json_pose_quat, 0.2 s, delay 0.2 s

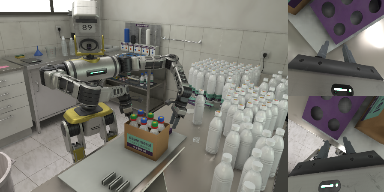R 235 144 65, 13 22 -97, 87 -49 0, 44. L 393 325 64, -13 -22 -97, -87 50 0, 44. Base. Camera 1136 -494 687, -72 58 -38, 62 79 3
{"right": {"position": [0.235, 0.144, 0.065], "rotation": [0.064, -0.856, -0.500, -0.112], "gripper": 0.044}, "left": {"position": [0.393, 0.325, 0.064], "rotation": [0.112, 0.497, -0.858, 0.064], "gripper": 0.044}, "base": [0.000, 0.000, 0.000]}

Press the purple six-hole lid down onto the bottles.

{"right": {"position": [0.237, 0.147, 0.032]}, "left": {"position": [0.391, 0.323, 0.033]}}
